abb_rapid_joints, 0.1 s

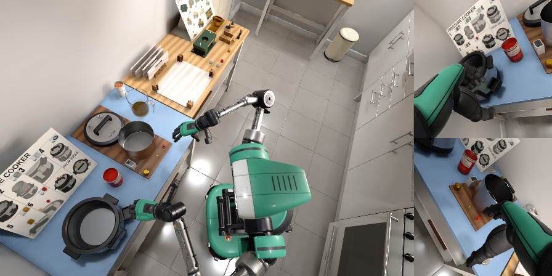R joints 62 120 -11 135 109 -66 37, 415 -302 983, 0 0 -100, 100 0 0, 96, tips 15 -12 123, 21 106 124, 4 106 125, -13 107 122, -28 104 102. L joints 132 35 -82 101 77 -81 56, 586 37 1022, 11 -3 -99, -97 21 -11, 60, tips 15 -9 124, 21 -84 126, 4 -84 125, -12 -84 122, -27 -91 108. Torso joints 102. Base. Camera 461 193 1986, -13 -45 -88, -99 5 13
T_ROB_R: MoveAbsJ [62.3,119.9,-11.5,135.5,109.0,-66.3,36.8], vmax, fine, tool0;
T_ROB_R: g_MoveTo 96.0;
T_ROB_R: Set_thumb [14.9,-12.0,123.1];
T_ROB_R: Set_index [21.1,105.6,124.2];
T_ROB_R: Set_middle [3.9,106.3,125.3];
T_ROB_R: Set_ring [-12.6,106.7,121.6];
T_ROB_R: Set_little [-28.2,104.3,102.2];
T_ROB_L: MoveAbsJ [132.4,35.0,-82.5,100.8,77.5,-81.2,55.8], vmax, fine, tool0;
T_ROB_L: g_MoveTo 59.6;
T_ROB_L: Set_thumb [15.3,-9.4,124.4];
T_ROB_L: Set_index [20.9,-84.0,125.6];
T_ROB_L: Set_middle [4.1,-84.0,125.3];
T_ROB_L: Set_ring [-12.4,-84.2,121.6];
T_ROB_L: Set_little [-27.4,-91.2,108.3];
Set_torso [101.9];
Set_base [0.0,0.0,0.0];

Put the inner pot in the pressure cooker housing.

T_ROB_R: MoveAbsJ [62.4,119.9,-11.7,135.5,109.0,-66.3,36.7], vmax, fine, tool0;
T_ROB_L: MoveAbsJ [128.1,29.9,-83.3,90.2,73.9,-69.5,44.8], vmax, fine, tool0;
T_ROB_L: g_MoveTo 41.4;
T_ROB_L: Set_thumb [16.2,-30.4,121.4];
T_ROB_L: Set_index [20.9,-75.0,124.6];
T_ROB_L: Set_middle [4.1,-80.0,124.3];
T_ROB_L: Set_ring [-12.4,-80.2,121.6];
T_ROB_L: Set_little [-27.4,-82.2,109.3];
